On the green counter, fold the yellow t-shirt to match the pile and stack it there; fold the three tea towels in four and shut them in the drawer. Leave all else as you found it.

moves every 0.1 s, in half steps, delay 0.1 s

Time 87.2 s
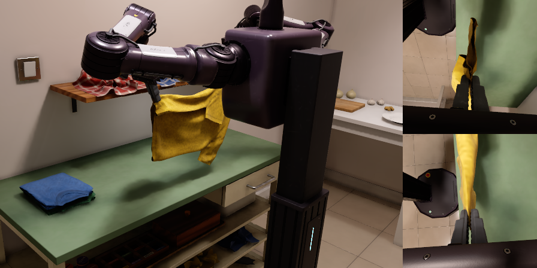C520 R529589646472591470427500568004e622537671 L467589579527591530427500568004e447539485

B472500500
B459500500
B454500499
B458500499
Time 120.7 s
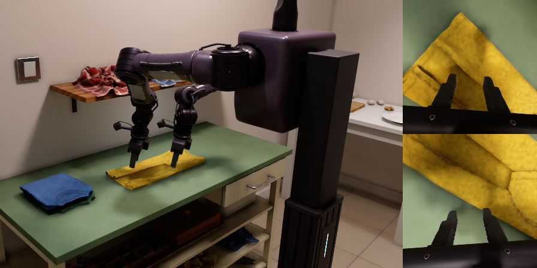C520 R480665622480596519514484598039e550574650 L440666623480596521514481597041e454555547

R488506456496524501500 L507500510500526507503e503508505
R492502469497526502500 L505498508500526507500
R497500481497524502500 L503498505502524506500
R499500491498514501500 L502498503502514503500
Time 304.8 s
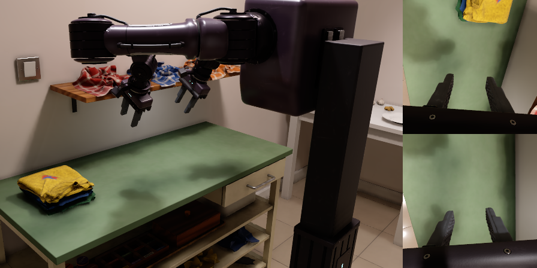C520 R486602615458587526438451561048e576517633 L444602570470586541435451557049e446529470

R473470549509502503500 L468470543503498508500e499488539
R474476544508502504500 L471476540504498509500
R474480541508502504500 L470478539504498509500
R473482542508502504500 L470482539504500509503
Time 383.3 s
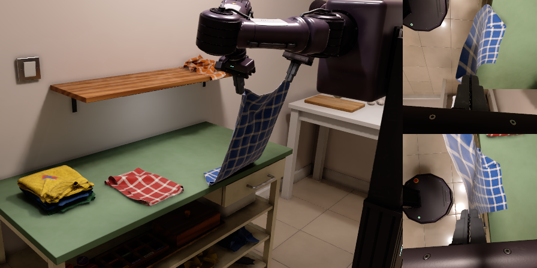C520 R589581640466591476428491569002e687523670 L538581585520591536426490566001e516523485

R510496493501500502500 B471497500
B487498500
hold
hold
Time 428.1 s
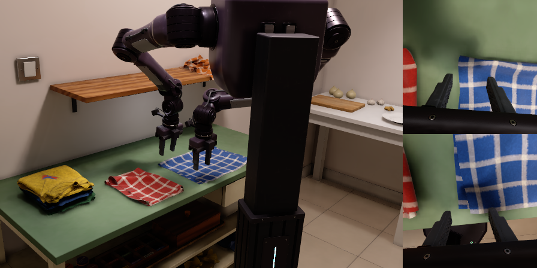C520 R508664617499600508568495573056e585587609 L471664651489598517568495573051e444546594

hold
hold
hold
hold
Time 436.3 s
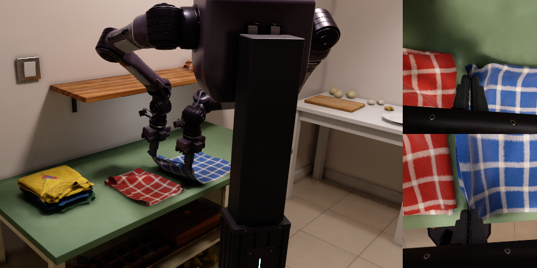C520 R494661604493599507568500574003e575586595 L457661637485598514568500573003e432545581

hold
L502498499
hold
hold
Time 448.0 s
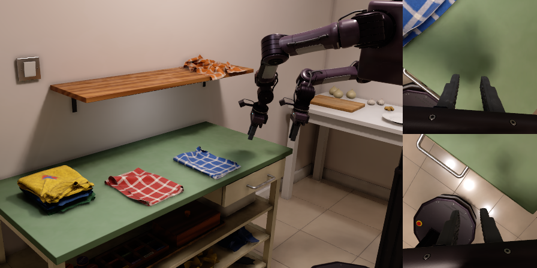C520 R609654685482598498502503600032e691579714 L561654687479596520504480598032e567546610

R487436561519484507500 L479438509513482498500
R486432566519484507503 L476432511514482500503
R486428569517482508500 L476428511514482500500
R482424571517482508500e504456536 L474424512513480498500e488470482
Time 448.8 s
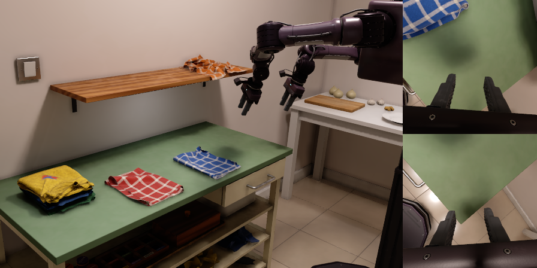C520 R602625715468593517476475594043e694561729 L550625692473590534476460588043e561535599

R479436559518484510500 L474436512514480500500
R477442553520482508500 L479442512514482500500
R478444550522484505500 L481444510516484502500
R477444549524488503503 L481444510516484506503
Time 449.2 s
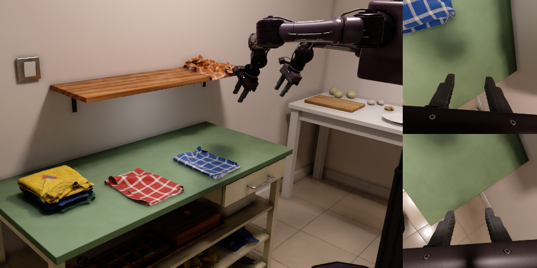C520 R597611729459588525466460585046e696554733 L545611695468586539463451579046e560531595

R477442549525488505500 L479442512517484508500
R477442549527488504500 L479440512517486508500
R477442549526488502500 L482440512517486508500
R476446547526488502504 L482444512516486506504
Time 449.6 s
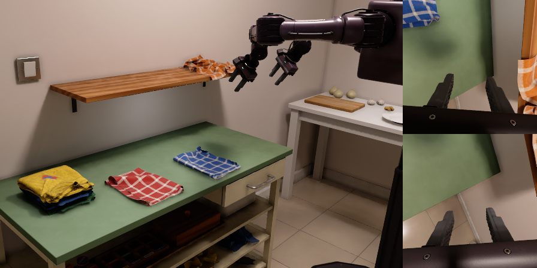C520 R591598740454581537460444573049e695549735 L540598698459579546457439567049e560529592

R475450545527488504500 L479452512518486505500
R473458542527488504500 L480456513519486507500
R470466539527488504500 L481466515517484508500e499496510
R471476536524488503500 L481476515516486506500e500494512
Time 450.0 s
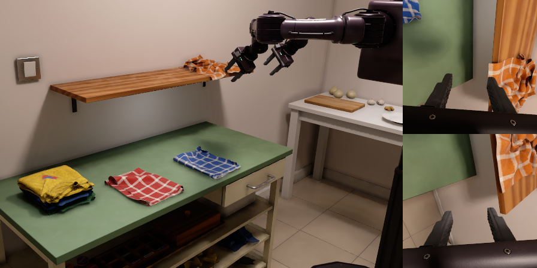C520 R585588751449572547455431556053e695544736 L535587701450570551454429553053e559528591

R472486533517492503500 L480488518511492505500e503502515
R469496530508496502503 L479498519505496504503
R467506529 L475506521
R465508530 L472508523
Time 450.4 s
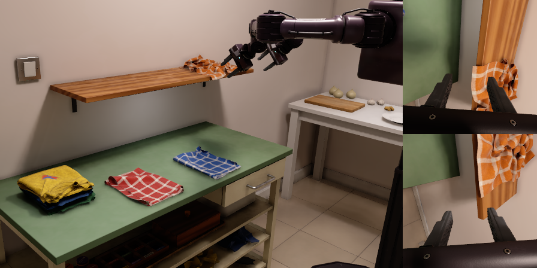C520 R578585759445565552453424544053e693542736 L530585706444564552453423544053e560528593

R468510528 L473510525
R473510525 L477510523
R482508519 L484508515
R488504510 L489506509
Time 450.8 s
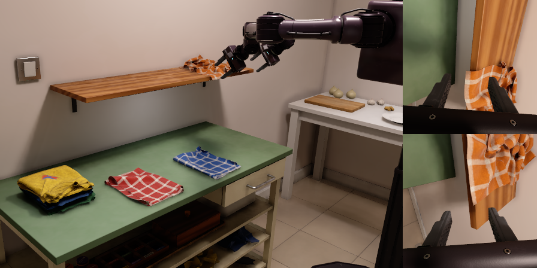C520 R570588766445565553452424544056e687542735 L523587711444564552453423544056e561529599

hold
R501498497 L502498499
hold
hold
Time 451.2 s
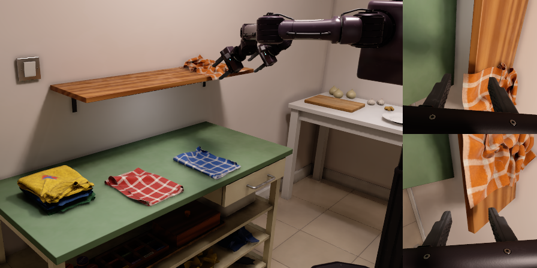C520 R568588767444564553453424544056e685542734 L522588713444564552453423544056e561529600

R502500499
hold
L502500499
R499500498 L502504503
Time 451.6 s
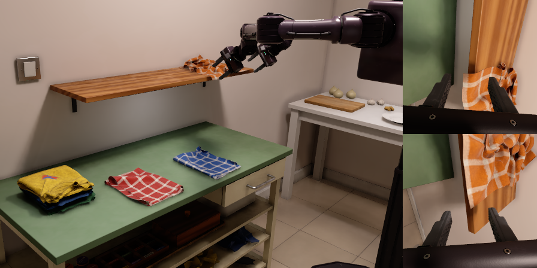C520 R568589768444564553453424544056e685542734 L522588713444564552453423544056e561529600

R496504501 L504510507
R492510505 L504518514
R488514508 L500524519
R484516508 L501526523
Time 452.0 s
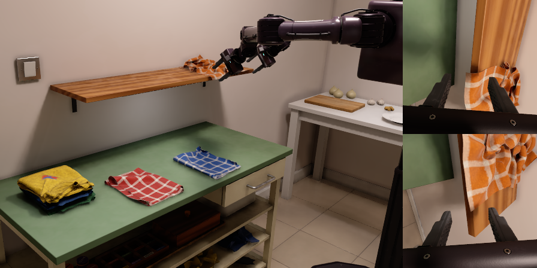C520 R566590768444564552453424544056e684542733 L522591716444564552453423544056e562531602

R482518509 L500526522
R484518508 L499522520
R484518505 L497514517
R489516505 L492508513
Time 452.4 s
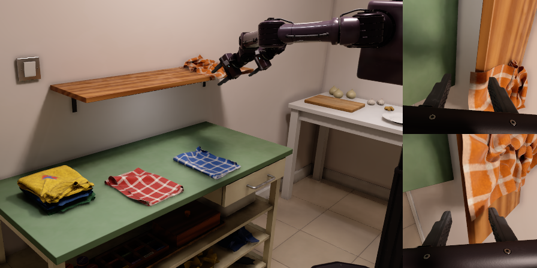C520 R562595771444565552453424544056e679543731 L521597721444564552453423544056e564534608

R492514503 L489504512500500500497
R497510502 L484500513
R500510500 L485498514
R502510499 L485498514
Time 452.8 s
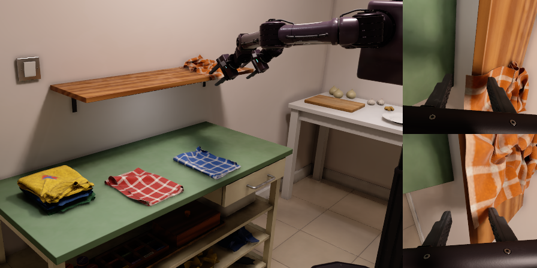C520 R560598772444565552453424544056e676544730 L518598725444564552453423544053e566535613

R502508499 L487498513
R502506499 L491498508
R502504499 L495498503
hold
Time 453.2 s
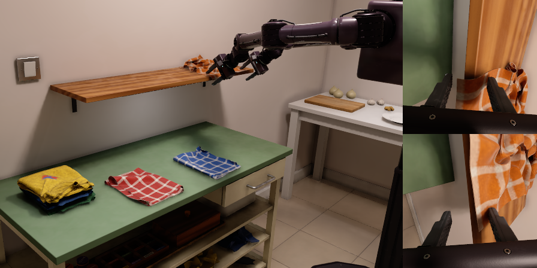C520 R559600772444564553453423544056e676545729 L515599728444564552453423544053e568535617

L501498497
Le507498514
hold
hold
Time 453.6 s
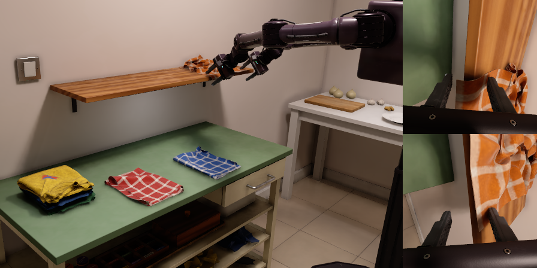C520 R559600772444564553453423544056e676545729 L515599728444564552453423544053e569535618

hold
hold
L502500496
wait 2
L502498496
hold
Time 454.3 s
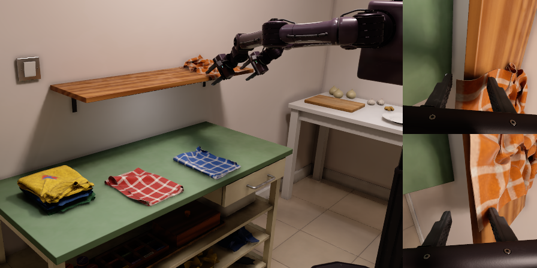C520 R559600772444564553453423544056e676545729 L515599728444564552453423544053e568535618

hold
R503500498500498500493 L505494497500500500493
R506498498500498500487e492492498 L508492497500500500487
R508496497 L508490495
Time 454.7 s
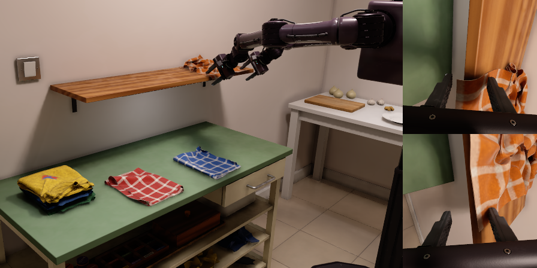C520 R559600772444564553453423543056e676545729 L515598727444564552453423544053e568535617

R507494496499500498482 L509490492502500499480
R504494495 L511490491
R506498494499500498486 L509492489500500500493
R506500494 L509492489
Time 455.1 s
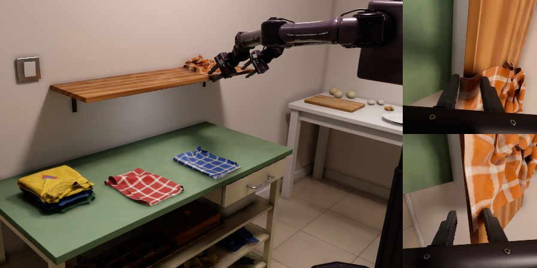C520 R560599772444564552453423543039e677544730 L516597727444564553453423543032e567534615

R507504496499500498494 L509494492500500500494
R505502497 L503496498
R507502496499500498493 L501500502500500500495
R507500496 L499500503
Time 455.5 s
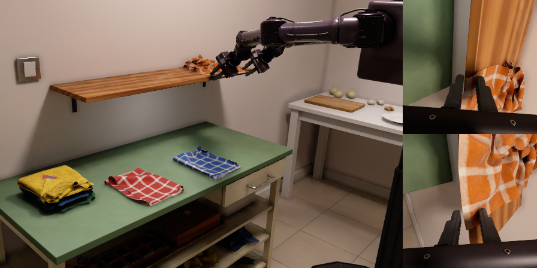C520 R560597772443563553453423543027e677543730 L518596725444564552453423544019e566533614

R507502496499500498492 L498500501500500500493
R507500496 L501500497500500500493
R507504496498500497493
R500494500499500498493 L506506494
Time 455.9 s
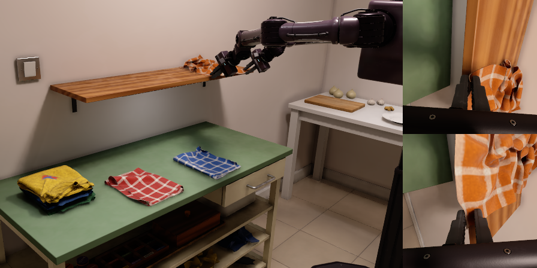C520 R561597771444564553453423543013e678543731 L517595726444564553453423543006e567533614

R497488499 L507506493
R499490498500500500495
hold
hold
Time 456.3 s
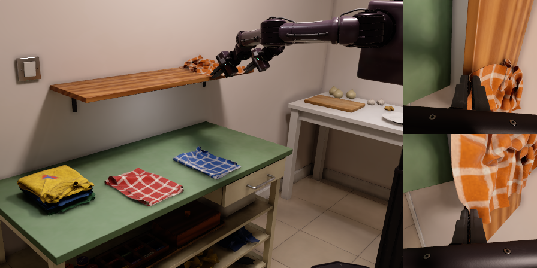C520 R561596772444564552453423543002e677543730 L518595726444563553453423543006e566533614

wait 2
L502502496
R503494498 L502496496
R503492498 L502494496
R502490499 L502492496500500500495
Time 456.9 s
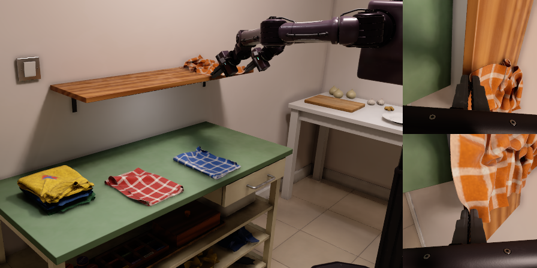C520 R561595772444564552453423543002e678543731 L518595726444564553453423543004e566533614

R503492498 L502490496
R502490496 L502490496
R502490496 L502492496
R504490495 L504492495
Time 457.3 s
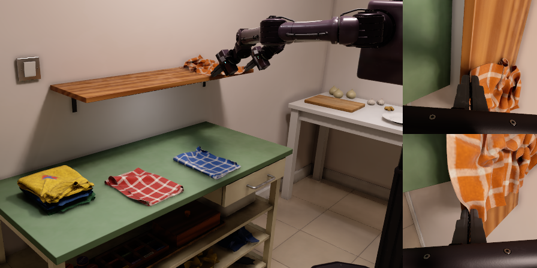C520 R561593772444564552453423543002e678542731 L518593725444564553453423543002e566532613

R505494497
hold
hold
hold
hold
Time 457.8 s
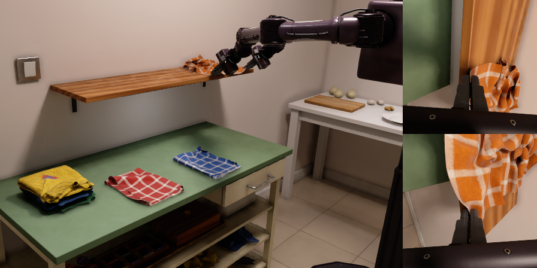C520 R561593772444564552453423543002e678542731 L518592725444564553453423543002e566532613

R509494492495500496500 L508496490496500493500
R520490482488498493500 L518490481492500488500
R532482472487498492500 L528480467492502488500
R543476464487498492500 L537476454491502487500
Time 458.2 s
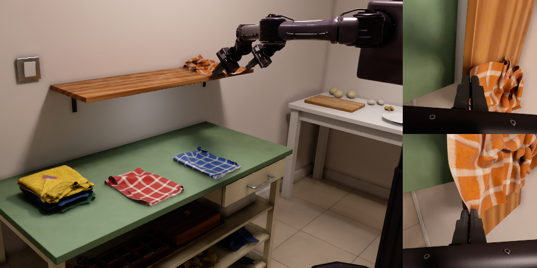C520 R563592769446569548450427547002e679541731 L520591723448569550449427546002e566531613

R552470456487500492500 L543470445491500487500e487482473
R558470450487500492500 L549470439491500487500e486480468
R564472448486498490500 L551472435491502487500e489484464
R566474447486498490500 L553474434493502486500e489484462
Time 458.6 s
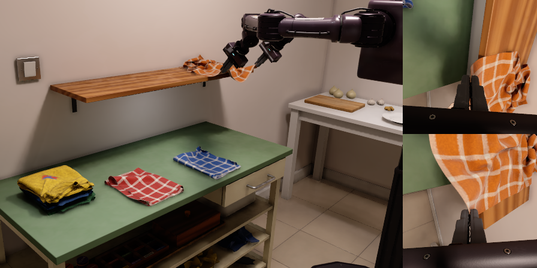C520 R575585760449576542446435553002e685540734 L530585711455576547443435551002e562527604

R564478448486498490500e517488508 L551480435490502485500
R560484449486498490500e521476510 L549484437490502485500
R556490451483498492500e527472511 L549490439493502483500
R556498451480496494500e531470511 L548496442497504481500
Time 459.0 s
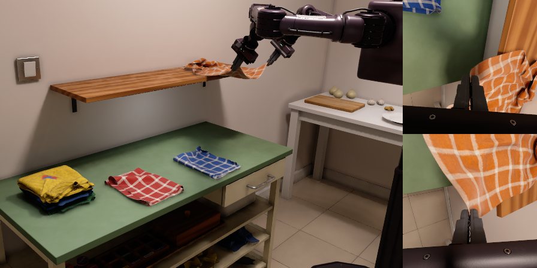C520 R588581749454582533441444558002e691537737 L540581697464583543438445555002e560524594

R555498449479496497500e538468511 L548498442498504479500
R557498448479496497500e545468511 L548496442498504479500
R559498447478494495500e543466507 L549498439497504478500
R559498447478494495500e548468507 L551498440499506477500
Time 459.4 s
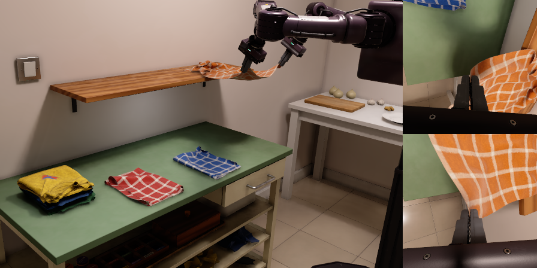C520 R600581738455587519438454564002e701531740 L550581685478588543432455558002e559524583

R559498447479496497500e545470504 L551500440500506478500
R557500445479496497500e546482501 L551498440498504479500
R561500440481494496500e545494499 L558498438497504481500e508492450
R568500436481496496500 L564500434498504482500e511494445
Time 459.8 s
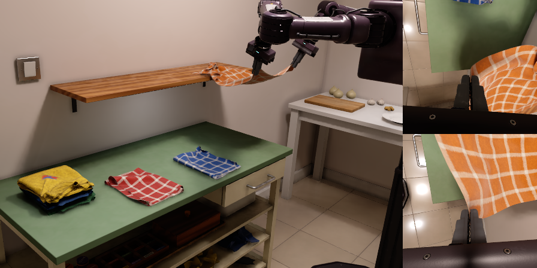C520 R612581727457590504435466568002e713525740 L561580672493590543428466560002e560525571

R572500431482496495500 L570500428496504483500
R575500429483496497500 L571498427496504483500
R572500431483496497500 L568498429496504483500
R563498439482496495500 L562498438498504482500
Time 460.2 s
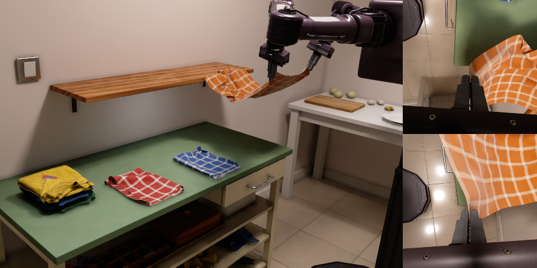C520 R628581712459591491432476569002e725525739 L576581656506591541426476563002e563524557

R547500455484496494500 L547500455498504482500
R530500469485496495500 L531500470497504485500
R513498484 L516500487498502489500
L505500497
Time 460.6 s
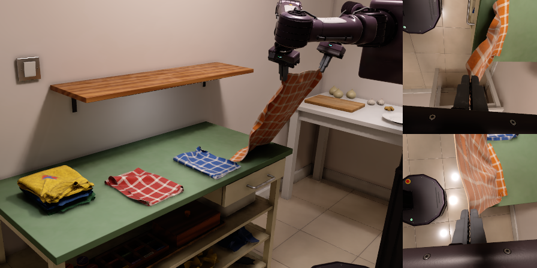C520 R637581703462590480430486570002e733525737 L585581647517591539425486565002e567525548

R502500499497500499500
hold
hold
hold
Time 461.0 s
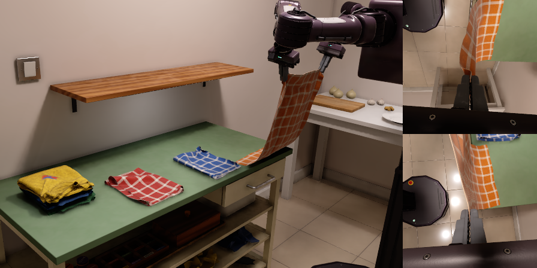C520 R637581703462590479429487570002e734526736 L585581647518590539425487565002e568525547

hold
hold
L501498502
hold
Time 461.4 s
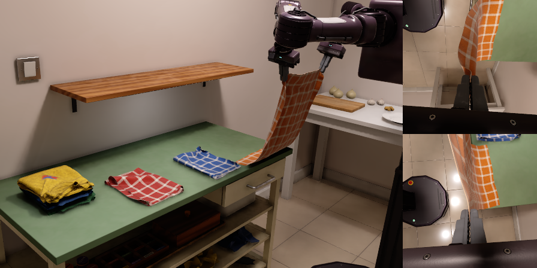C520 R637581703462590479430487570002e734526736 L585581647518590539425487565002e568525547

hold
hold
hold
hold
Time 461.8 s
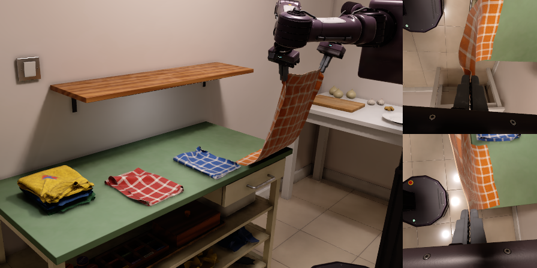C520 R637581703462590479429487570002e734526736 L585580648518590539425487565002e567525547

hold
hold
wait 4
B499499500
B490499500
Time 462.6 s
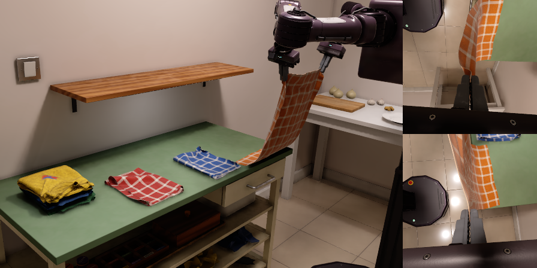C520 R637581703462590479429487570002e734526736 L585581648518590539425487565002e567525547

B475500500
B462501499
B457501499
B461500499
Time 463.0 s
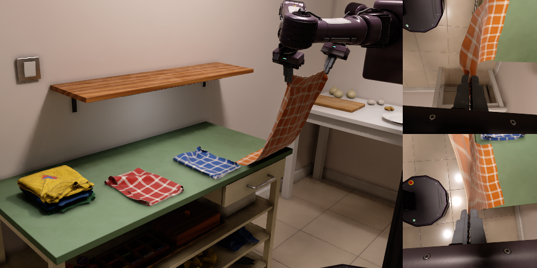C520 R643582698463590478429488570002e742525730 L591581643518591538425488565002e575525541

B474500499
R489506512499500498500
hold
hold
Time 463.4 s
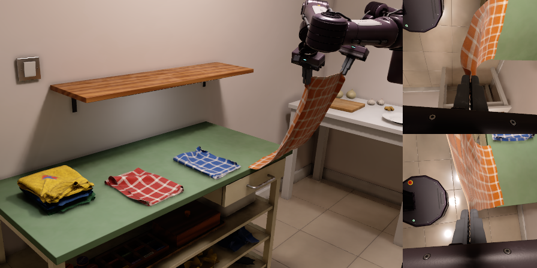C520 R655580687461590480430485570002e750526722 L604579631517590539425486565002e583525534

hold
hold
hold
hold
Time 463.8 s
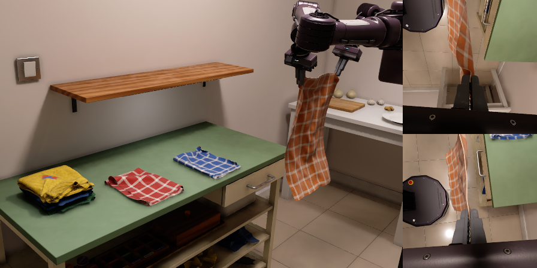C520 R651582690463590479430487570002e750526722 L599581635518591538425488565002e582525534

hold
L494504506
hold
L502498499
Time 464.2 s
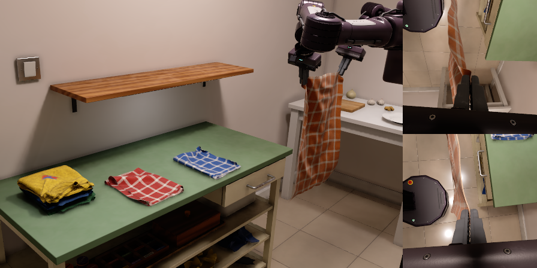C520 R653581689462590479430487570002e749526722 L601580634518590539425487565002e582525534

hold
hold
hold
hold
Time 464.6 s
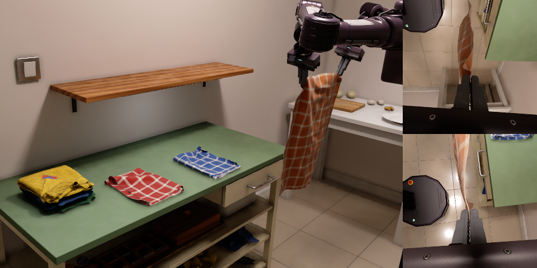C520 R653581689462590479430487570002e750526722 L601580634518590539425487565002e583525534

hold
hold
hold
hold
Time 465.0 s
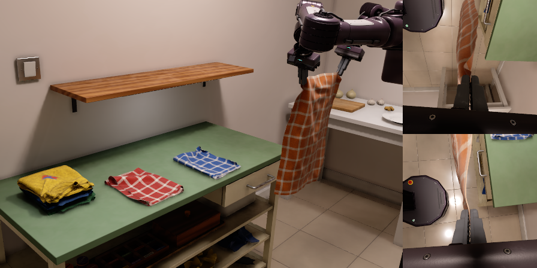C520 R652581689462590479430487570002e750526722 L601581634518590539425487565002e582525534

hold
hold
hold
hold
